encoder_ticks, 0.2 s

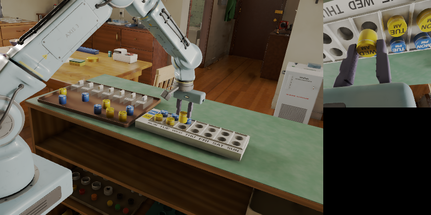R joints 21 42 -6 91 -8 54 -44, 572 -239 87, 1 0 -100, 1 100 0, 29. Torso joints 486. Base. Camera -247 -546 469, 83 39 -39, 45 -89 8
2286,2530,1974,3083,1954,2668,1549,29,486,0,0,2048

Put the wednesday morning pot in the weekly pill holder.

2277,2547,1961,3087,1978,2645,1542,25,486,0,0,2048
